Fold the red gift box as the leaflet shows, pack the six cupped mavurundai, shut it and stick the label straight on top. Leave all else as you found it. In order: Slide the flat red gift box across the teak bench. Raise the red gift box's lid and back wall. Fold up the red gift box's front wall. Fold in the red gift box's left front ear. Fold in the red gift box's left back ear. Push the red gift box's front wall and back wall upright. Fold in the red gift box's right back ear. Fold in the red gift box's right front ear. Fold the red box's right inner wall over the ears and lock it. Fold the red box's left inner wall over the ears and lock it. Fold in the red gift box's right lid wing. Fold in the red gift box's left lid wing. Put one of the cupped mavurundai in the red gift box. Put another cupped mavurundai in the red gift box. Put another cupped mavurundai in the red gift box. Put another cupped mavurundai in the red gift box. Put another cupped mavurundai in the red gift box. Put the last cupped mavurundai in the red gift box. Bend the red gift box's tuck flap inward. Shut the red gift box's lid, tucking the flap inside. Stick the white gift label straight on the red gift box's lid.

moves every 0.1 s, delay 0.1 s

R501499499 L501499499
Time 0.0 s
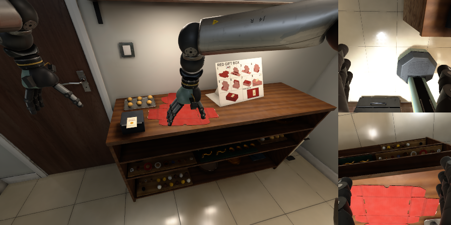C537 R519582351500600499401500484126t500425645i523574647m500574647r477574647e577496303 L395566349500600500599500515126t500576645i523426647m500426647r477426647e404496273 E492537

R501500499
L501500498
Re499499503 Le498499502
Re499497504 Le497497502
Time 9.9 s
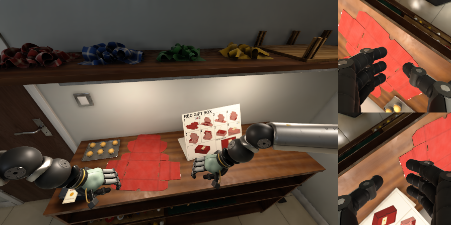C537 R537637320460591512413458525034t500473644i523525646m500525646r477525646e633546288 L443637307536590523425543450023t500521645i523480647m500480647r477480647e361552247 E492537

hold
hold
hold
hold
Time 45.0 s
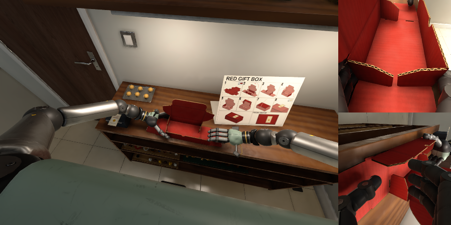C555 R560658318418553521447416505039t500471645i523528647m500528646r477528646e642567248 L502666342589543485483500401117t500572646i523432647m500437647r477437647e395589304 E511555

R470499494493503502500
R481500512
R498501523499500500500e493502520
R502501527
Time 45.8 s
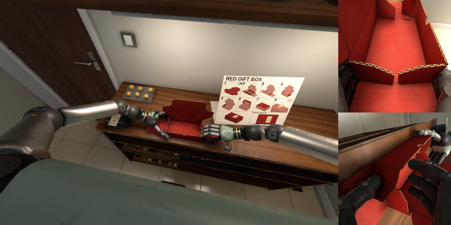C555 R550659325417552517451415520040t500470645i523528647m500528646r477528646e638571257 L502666342589543486484500401116t500571646i523434648m500437647r477437648e395589304 E511555

R471499504 Li500502500r500513501
R469499494
R474499488 L501500498499500500500
R485499490t500502501e498501503
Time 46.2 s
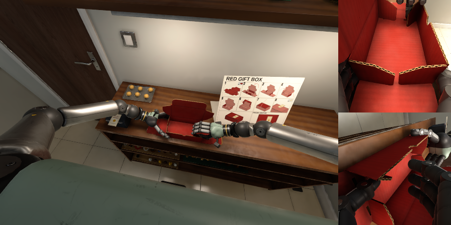C555 R538659328417553517450415519041t500469645i523528647m500528646r477528646e634575262 L502666342589543485483501401116t500572646i523437648m500438648r477438647e396589304 E511555

R499499496
R521499501501501500500 Li500502501m500510501r500512502
R541500503501503498500
R551499500503508496500
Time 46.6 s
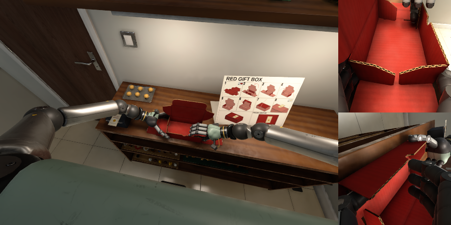C555 R538659326417553518450415519039t500471645i523528647m500528646r477528646e635574261 L502666342589543485483500401116t500572645i523437648m500439648r477439647e396589304 E511555

R551498497504511493500t500500499
R551498495501512491500t500499499
R551499497497512490500 Li500503501r500511502
R550500498496512490500t500499500e509483482 L500500499
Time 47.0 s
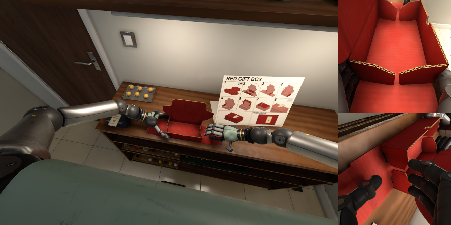C555 R560659326426560532446420524039t500471645i523528647m500528646r477528646e642568248 L502666342589543486484500401116t500572645i523437648m500439647r477438647e396589304 E511555

R546500499496511490500
R527499499497506494500
R509499499
hold
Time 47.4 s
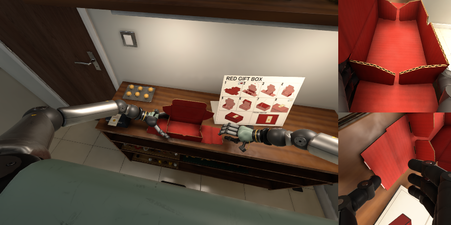C555 R579658326439570538440429537040t500470645i523528647m500528646r477528646e645562241 L502666342589543486484500401116t500572645i523437649m500439647r477438647e395589304 E511555

hold
Li500504501
R500500499
R500506503500499500500
R499517509500497500500
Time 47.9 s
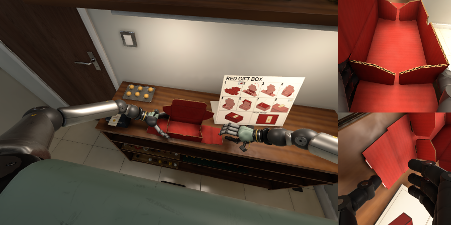C555 R579659326439570537440429537040t500470645i523528647m500528646r477528646e645562242 L502666342589543486484500401116t500572645i523438649m500439647r477438647e395589304 E511555

R496518510500496500500
R493509506
R492502501
R490501500
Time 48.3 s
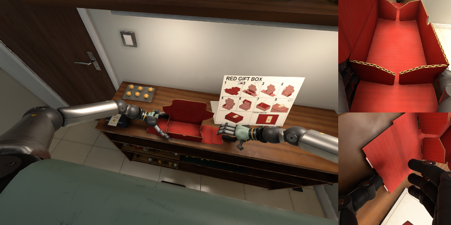C555 R578664330438570535439429534037t500473644i523528647m500528646r477528646e643565247 L502666342589543486484500401116t500572645i523438649m500439647r477439647e395589304 E511555

R491499500t500496501
R492495499t500496501
R493488498501500502500t500496501
R493478497503500505500
